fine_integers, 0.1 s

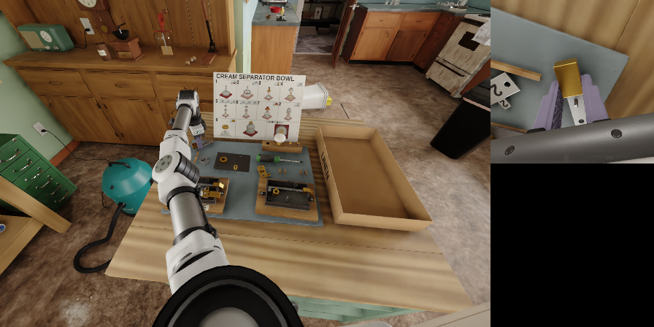R 947 55 31, 0 1 -100, 97 25 0, 23. Base. Camera 249 -17 607, 67 -14 -73, -21 -98 0
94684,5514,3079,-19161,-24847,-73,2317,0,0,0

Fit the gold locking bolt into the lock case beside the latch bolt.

94467,5458,5780,-19377,-24680,-73,0,-27,9,0
